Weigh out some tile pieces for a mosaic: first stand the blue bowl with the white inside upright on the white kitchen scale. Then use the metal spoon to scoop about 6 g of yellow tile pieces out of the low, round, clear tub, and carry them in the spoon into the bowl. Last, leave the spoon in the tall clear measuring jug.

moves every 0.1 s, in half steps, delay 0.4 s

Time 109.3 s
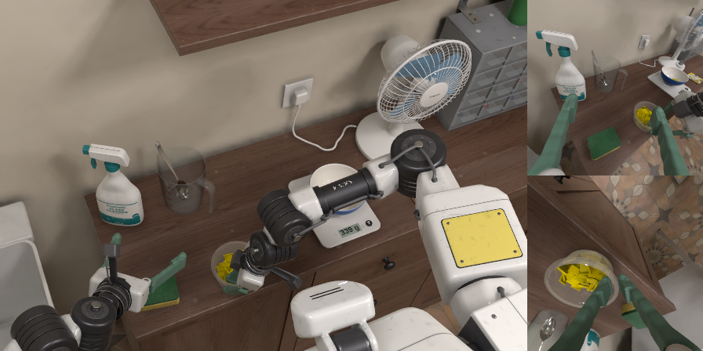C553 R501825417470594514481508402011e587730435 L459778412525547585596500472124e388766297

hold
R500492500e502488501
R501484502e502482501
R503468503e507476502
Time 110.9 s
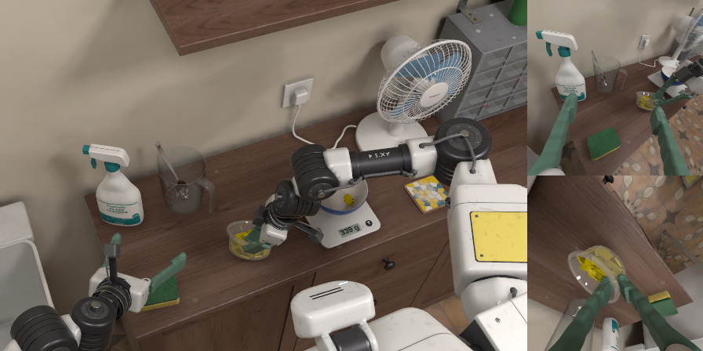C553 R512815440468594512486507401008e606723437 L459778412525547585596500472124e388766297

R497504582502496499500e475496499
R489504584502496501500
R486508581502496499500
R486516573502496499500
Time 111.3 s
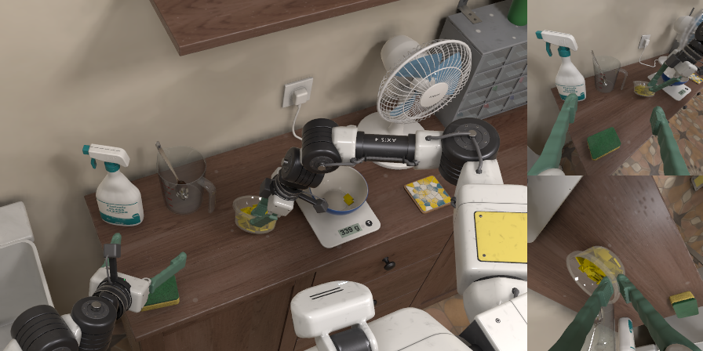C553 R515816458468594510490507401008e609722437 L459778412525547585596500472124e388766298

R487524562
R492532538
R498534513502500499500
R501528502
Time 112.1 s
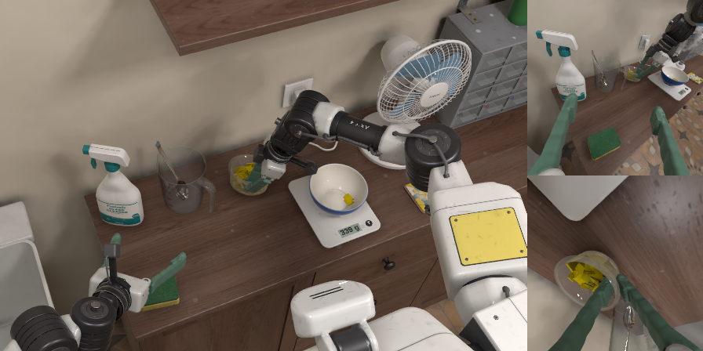C553 R511823485468594509495508400006e593727436 L459778412525547585596500472124e388766297

hold
hold
hold
hold
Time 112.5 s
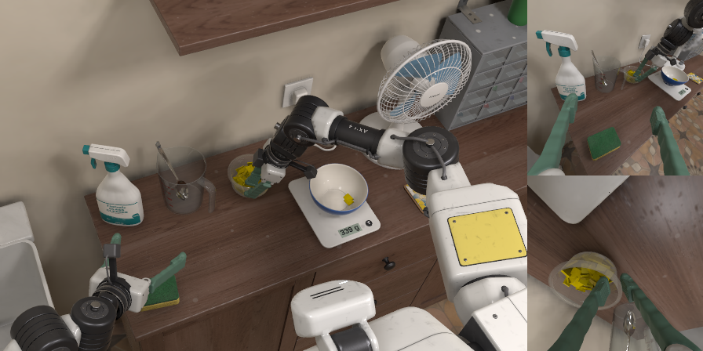C553 R511826485468594510495508400019e593728436 L459778412525547585596500472124e388766297

hold
R501500496500500500504
R502496493500500500508
R508478491
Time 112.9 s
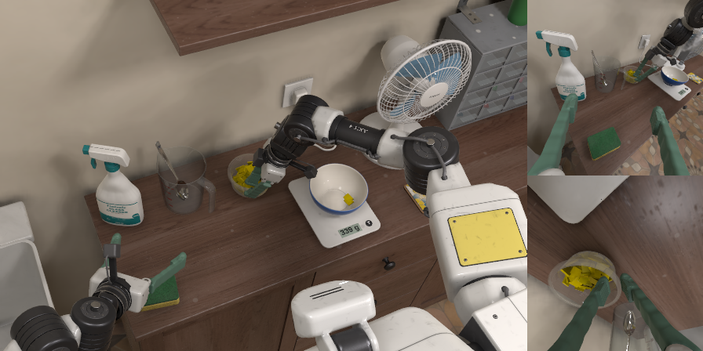C553 R511825485468594509495508400019e593728436 L459778412525547585596500472124e388766297

R515456487500500500505
R522438483e544456502
R529428477500502500511
R535426463498506501500
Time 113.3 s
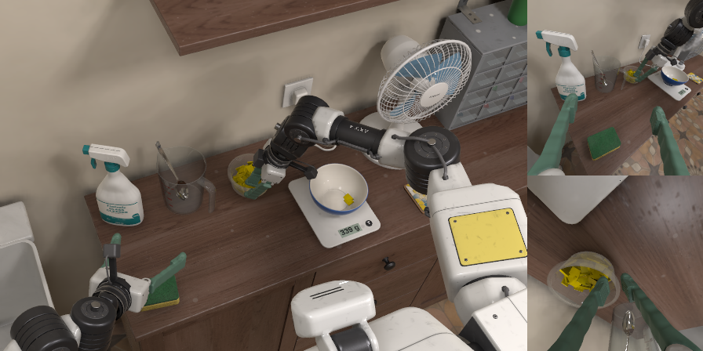C553 R511825484468594509495508400025e594728436 L459778412525547585596500472124e388766297

R537428448498508501516
R540432436498508499500
R539430433498510499517e558460492
R538430431498512499500e557458490
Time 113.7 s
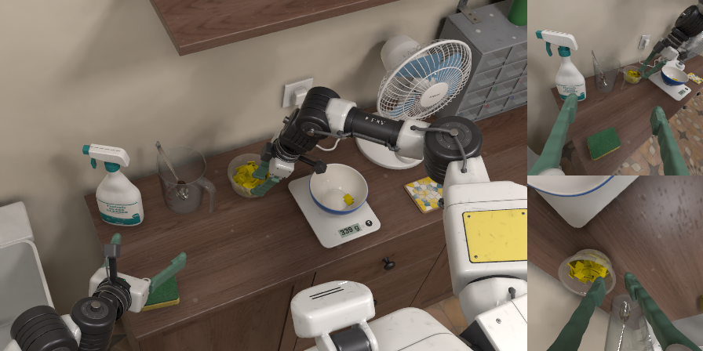C553 R516813481468594510494509401038e603720437 L459778412525547585596500472124e388766297

R540432430498510499515e552464487
R537436435498510499500e546466487
R533444442498508499507e535456484
R523460458498506499500e525462486
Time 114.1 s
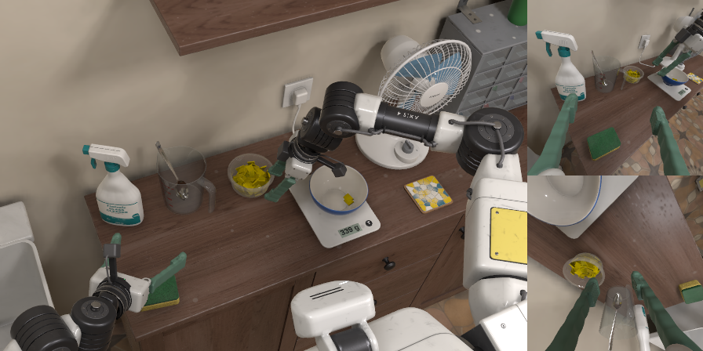C553 R524797468468594513487509401061e617712436 L459778412525547585596500472124e388766297

R515476473498504499500
R507490488
hold
hold
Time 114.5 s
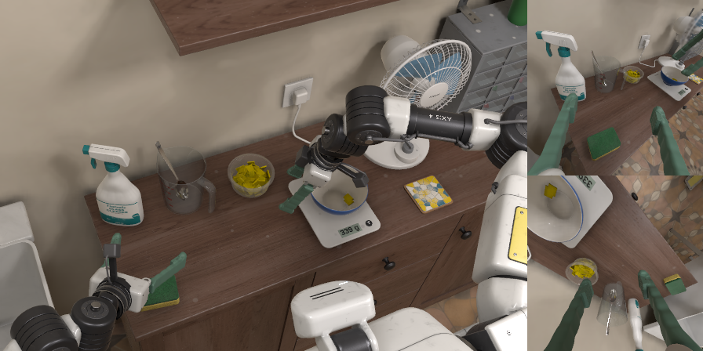C553 R533783454469594515479509403080e628704432 L459778412525547585596500472124e388766297

hold
R500500500
hold
hold
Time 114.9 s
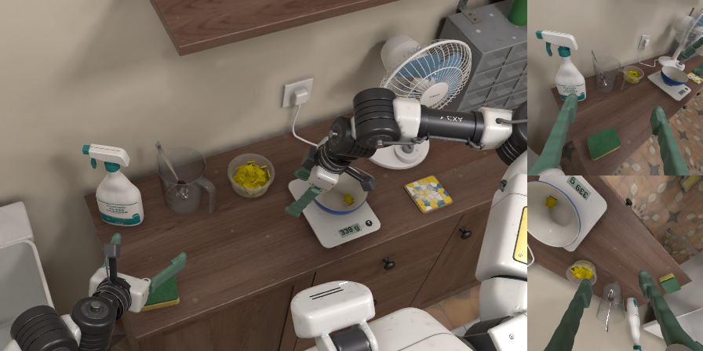C553 R535780450470594515477508403080e630701431 L459778412525547585596500472124e388766297

hold
hold
hold
hold
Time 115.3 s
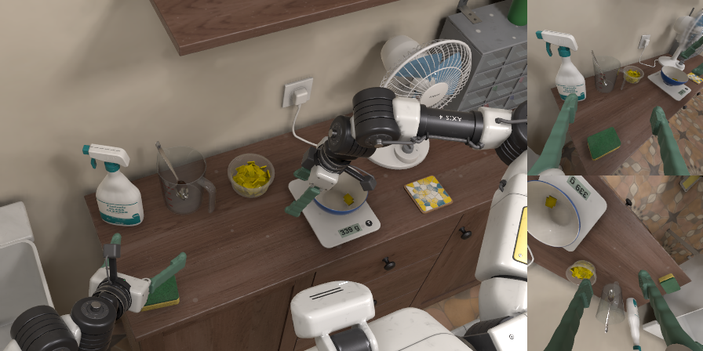C553 R535780450470594515477508403080e629701431 L459778412525547585596500472124e388766297

hold
hold
hold
hold
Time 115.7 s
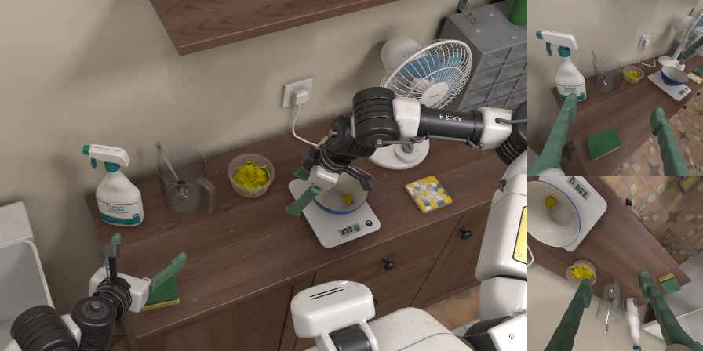C553 R535780450470594515477508403080e629701431 L459778412525547585596500472124e388766297

done
